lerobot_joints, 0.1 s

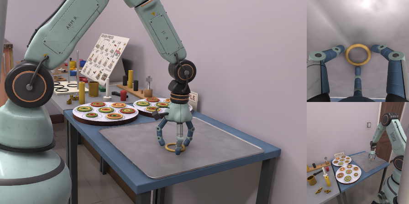R joints 22 22 117 6 33 -83, 377 -157 18, 0 0 -100, 56 83 0, 76, tips 0 -46 147, 40 23 147, -40 23 146. Torso joints 255. Base. Camera -294 -832 419, 62 74 -26, 78 -63 5
{"j1.pos": 21.6, "j2.pos": 21.6, "j3.pos": 117.4, "j4.pos": 6.3, "j5.pos": 33.3, "j6.pos": -82.6, "grip.pos": 53, "thumb_x.pos": 0.0, "thumb_y.pos": -45.5, "thumb_z.pos": 146.5, "index_x.pos": 39.8, "index_y.pos": 22.8, "index_z.pos": 146.7, "middle_x.pos": -39.8, "middle_y.pos": 23.1, "middle_z.pos": 146.1, "t1.pos": 254.9, "forward.pos": 0.0, "left.pos": 0.0, "turn_left.pos": 0.0}

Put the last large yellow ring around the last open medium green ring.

{"j1.pos": 21.6, "j2.pos": 21.6, "j3.pos": 117.4, "j4.pos": 6.2, "j5.pos": 33.1, "j6.pos": -82.5, "grip.pos": 48, "thumb_x.pos": 0.0, "thumb_y.pos": -40.5, "thumb_z.pos": 146.5, "index_x.pos": 34.9, "index_y.pos": 20.8, "index_z.pos": 146.7, "middle_x.pos": -35.8, "middle_y.pos": 20.1, "middle_z.pos": 146.1, "t1.pos": 254.8, "forward.pos": 0.0, "left.pos": 0.0, "turn_left.pos": 0.0}
